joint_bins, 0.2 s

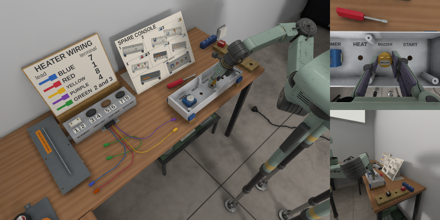R joints 53 103 -73 140 -88 87 79, 583 117 93, 33 7 -94, 19 -98 0, 34. Torso joints 618. Base. Camera -10 743 960, 51 -28 -81, -51 -86 -2

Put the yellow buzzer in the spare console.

128 127 126 129 126 127 129 52 128 128 128 128
